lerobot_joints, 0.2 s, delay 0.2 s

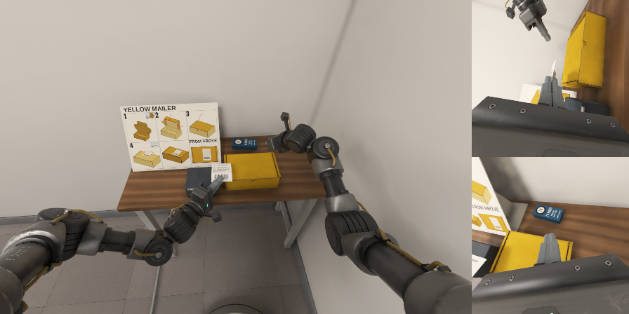R joints 38 5 -8 73 -44 -55 28, 742 -137 176, 66 34 -67, 46 -89 0, 0. L joints 46 28 -111 98 60 -23 -46, 557 58 156, 85 -52 -4, -3 2 -100, 0. Torso joints 861. Base. Head 0 47. Camera 130 0 737, 68 0 -73, 0 -100 0
{"right_j1.pos": 38.2, "right_j2.pos": 4.6, "right_j3.pos": -7.7, "right_j4.pos": 73.4, "right_j5.pos": -43.6, "right_j6.pos": -55.2, "right_j7.pos": 28.0, "right_grip.pos": 0, "left_j1.pos": 46.3, "left_j2.pos": 28.3, "left_j3.pos": -111.4, "left_j4.pos": 97.7, "left_j5.pos": 60.3, "left_j6.pos": -22.7, "left_j7.pos": -46.2, "left_grip.pos": 0, "t1.pos": 861.4, "forward.pos": 0.0, "left.pos": 0.0, "turn_left.pos": 0.0, "pan.pos": 0.0, "tilt.pos": 47.0}

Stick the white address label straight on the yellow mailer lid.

{"right_j1.pos": 38.2, "right_j2.pos": 4.6, "right_j3.pos": -7.6, "right_j4.pos": 73.4, "right_j5.pos": -43.7, "right_j6.pos": -55.2, "right_j7.pos": 28.0, "right_grip.pos": 0, "left_j1.pos": 47.9, "left_j2.pos": 14.1, "left_j3.pos": -107.3, "left_j4.pos": 79.7, "left_j5.pos": 52.3, "left_j6.pos": -25.0, "left_j7.pos": -38.0, "left_grip.pos": 0, "t1.pos": 861.0, "forward.pos": 0.0, "left.pos": 0.0, "turn_left.pos": 0.0, "pan.pos": 0.0, "tilt.pos": 46.9}
